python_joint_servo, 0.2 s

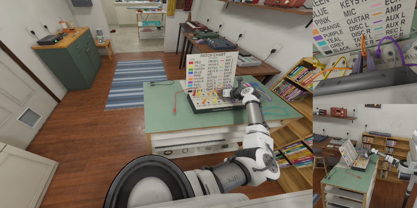R joints 87 75 -76 60 102 -49 -41, 767 -551 845, 81 1 -59, 1 -100 0, 12. Torso joints 567. Base. Camera 246 -8 1357, 66 -8 -75, -12 -99 0
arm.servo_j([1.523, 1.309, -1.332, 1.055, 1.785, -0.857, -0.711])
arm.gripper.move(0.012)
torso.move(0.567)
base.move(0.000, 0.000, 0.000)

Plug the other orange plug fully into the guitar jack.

arm.servo_j([1.507, 1.297, -1.337, 1.023, 1.782, -0.862, -0.727])
arm.gripper.move(0.000)
